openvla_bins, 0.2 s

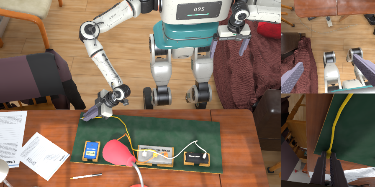R -262 114 1541, -70 46 55, 10 82 -56, 11. L 400 -185 1489, 0 56 83, -100 8 -5, 128. Base. Camera 2113, 0 -56 -83

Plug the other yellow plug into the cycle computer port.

132 122 120 128 128 128 0 128 128 128 128 128 128 255 128 128 128
